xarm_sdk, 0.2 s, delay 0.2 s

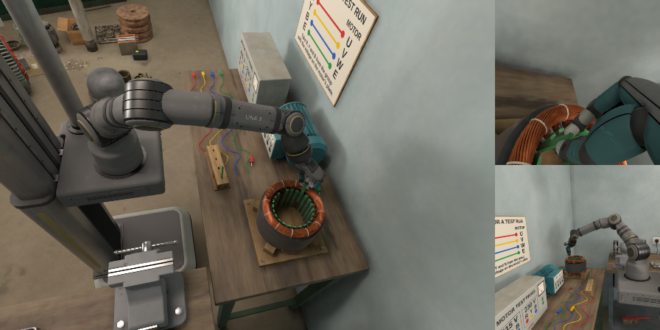R 570 -218 1001, -2 -1 -100, 67 -74 -1, 0, tips 13 29 104, 14 47 105, 5 37 58. Base. Camera 241 -567 1653, 22 55 -81, 97 -23 11
arm.set_servo_cartesian([570.4, -218.0, 1000.6, -179.7, 1.4, 42.2])
arm.set_gripper_position(3)
arm.move_thumb(13.2, 29.3, 104.4)
arm.move_index(13.8, 47.4, 105.1)
arm.move_middle(5.1, 36.8, 58.1)
base.move(0.0, 0.0, 0.0)

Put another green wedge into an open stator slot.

arm.set_servo_cartesian([570.1, -218.5, 973.5, -179.7, 1.3, 42.2])
arm.set_gripper_position(0)
arm.move_thumb(13.6, 32.6, 103.5)
arm.move_index(14.3, 43.9, 103.9)
arm.move_middle(5.1, 36.8, 58.0)
base.move(0.2, 0.0, 0.0)
